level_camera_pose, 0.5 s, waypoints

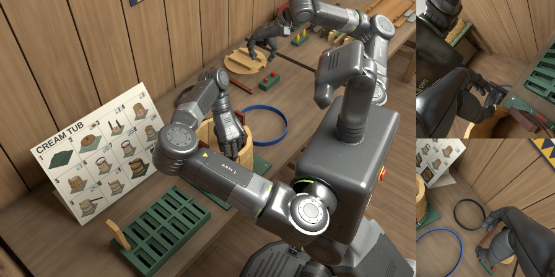R 153 845 1129, 0 100 0, -92 0 38, 40, tips 15 20 124, 24 74 126, 6 74 125, -10 40 66, -22 39 59. L 16 936 777, 0 100 -7, -41 6 91, 28, tips 15 -25 124, 24 -68 125, 7 -68 125, -10 -40 64, -21 -39 58. Base. Camera 1146, -3 74 67, 100 4 0
R538711532500600500408500538040t500500500i500500500m500500500r500500500l500500500 L504734444500600493459506591028t500500500i500500500m500500500r500500500l500500500 B500500500

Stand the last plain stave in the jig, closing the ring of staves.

Rt500499500l501500500 L478729425500600490414505551028m500501500r500500501
